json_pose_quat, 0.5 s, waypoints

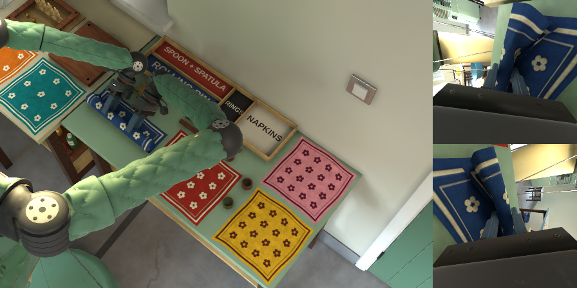R 622 -113 39, -80 22 -56, -54 14 83, 29. L 654 7 39, -80 22 -56, 54 -15 -83, 29. Base. Camera -160 -813 1809, 43 19 -88, 42 -91 0
{"right": {"position": [0.622, -0.113, 0.039], "rotation": [0.284, 0.538, -0.701, -0.372], "gripper": 0.029}, "left": {"position": [0.654, 0.007, 0.039], "rotation": [0.373, -0.702, -0.536, 0.284], "gripper": 0.029}, "base": [0.000, 0.000, 0.000]}

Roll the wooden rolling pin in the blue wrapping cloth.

{"right": {"position": [0.626, -0.114, 0.032], "rotation": [0.284, 0.538, -0.700, -0.373], "gripper": 0.019}, "left": {"position": [0.659, 0.007, 0.033], "rotation": [0.373, -0.701, -0.538, 0.283], "gripper": 0.019}}
